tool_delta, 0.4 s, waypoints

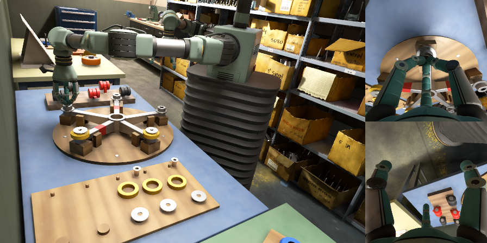R -58 324 1465, 0 100 0, -38 0 -93, 142, tips 0 -82 147, 71 41 147, -71 41 147. L -421 413 961, 0 100 0, -37 0 93, 4, tips 0 10 146, 8 -5 147, -9 -5 147. Base. Camera 523, 5 42 91, 99 -12 0

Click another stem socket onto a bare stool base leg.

R501499500 L499501517500500500496t500495500i494504498m505503498 B500500500
